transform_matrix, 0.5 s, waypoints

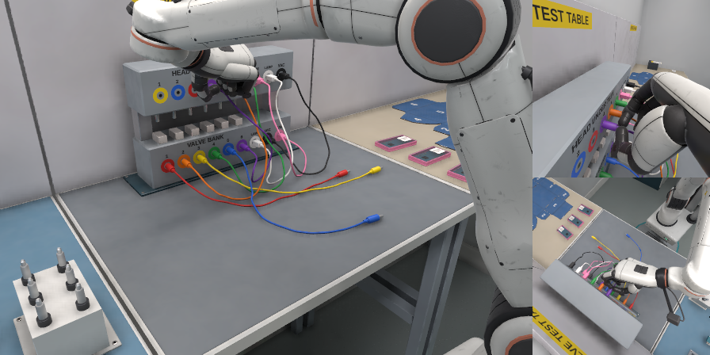R 746 99 1058, 56 -17 -81, 12 -95 28, 0, tips 24 60 154, 26 81 156, 9 62 97, -14 59 86, -30 57 78. Base. Camera -83 460 1312, 77 -45 -45, -50 -87 1
matrix: 0.820 0.118 0.560 0.746 0.250 -0.954 -0.166 0.099 0.515 0.276 -0.812 1.058; gripper: 0.000; thumb: 0.024 0.060 0.154; index: 0.026 0.081 0.156; middle: 0.009 0.062 0.097; ring: -0.014 0.059 0.086; little: -0.030 0.057 0.078
base: 0.000 0.000 0.000

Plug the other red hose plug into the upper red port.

matrix: 0.822 0.124 0.555 0.731 0.256 -0.953 -0.165 0.097 0.508 0.277 -0.815 1.071; gripper: 0.009; thumb: 0.025 0.044 0.155; index: 0.024 0.088 0.157; middle: 0.008 0.062 0.105; ring: -0.014 0.058 0.092; little: -0.030 0.055 0.085
